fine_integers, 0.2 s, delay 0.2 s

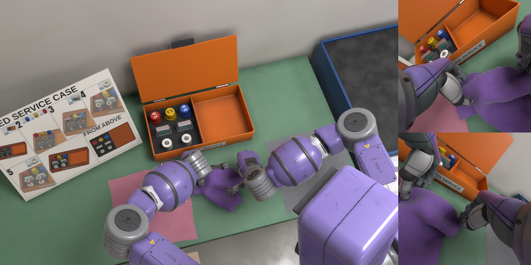R 433 -10 32, 2 -1 -100, 97 -26 2, 0, tips 14 39 125, 24 48 125, 5 48 126, -10 43 56. L 480 125 23, -27 4 -96, -95 13 27, 48, tips 15 -15 125, 21 -78 126, 4 -78 125, -13 -79 121. Base. Camera 69 255 1300, 39 -13 -91, -38 -93 -3
43271,-1017,3213,24770,19018,212,0,1446,3856,12487,2408,4773,12491,544,4827,12554,-994,4294,5563,48026,12506,2335,19430,-22157,-3066,4783,1481,-1509,12454,2097,-7784,12557,404,-7800,12535,-1253,-7899,12143,0,0,0

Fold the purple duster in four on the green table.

43880,-2324,4917,23815,20199,258,0,1661,5509,11901,2131,4038,12205,537,4046,12157,-989,4209,5625,47939,12538,2141,19397,-22135,-3148,4899,1489,-1515,12456,2157,-8037,12616,406,-7818,12540,-1250,-7917,12146,11,-17,2
